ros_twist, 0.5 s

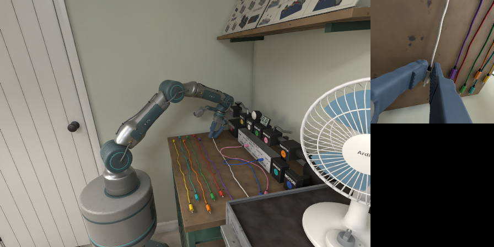R 563 288 28, -38 4 -93, -93 2 38, 10. Base. Camera 268 -860 568, 11 93 -35, 99 -14 -7

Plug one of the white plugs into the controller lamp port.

twist: {linear: {x: 0.028, y: -0.034, z: 0.198}, angular: {x: 0.05, y: -0.09, z: -0.81}}
gripper: {position: 0.008}
cmd_vel: {linear: {x: 0.000, y: 0.000}, angular: {z: 0.000}}
